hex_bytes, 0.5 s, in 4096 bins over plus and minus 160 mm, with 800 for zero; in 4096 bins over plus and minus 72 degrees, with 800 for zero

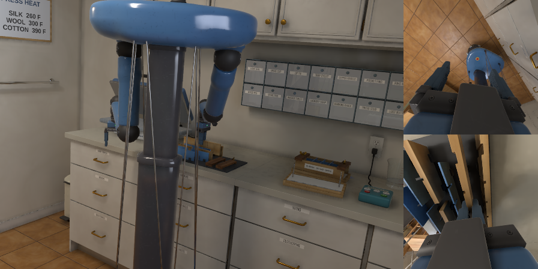R 44 510 2165, 0 100 0, 54 0 84, 12. L -410 500 1913, 0 100 0, 99 0 11, 94. Base. Camera 591, 2 21 98, 100 -9 0

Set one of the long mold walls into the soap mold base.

3568156B47FB8037E2FFF800800800800800800000800800800
